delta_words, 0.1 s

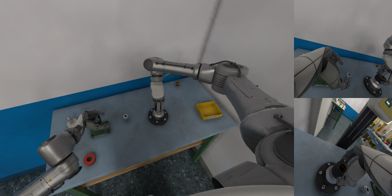R 71 625 500, 0 100 0, 2 0 -100, 51, tips 13 17 134, 26 84 135, 6 84 136, -11 46 60. L -198 547 354, 69 59 41, 51 1 -86, 37, tips 13 -14 134, 16 -88 135, 7 -47 80, -11 -43 71. Base. Head -20 48. Camera 738, 0 75 67, 100 0 0

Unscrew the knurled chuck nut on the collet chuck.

R right 1 cw 24 open 6t499496500i500503500m500503500r500500500 L right 0 close 1t500501500i500500500m500500500r501500500 B500500500
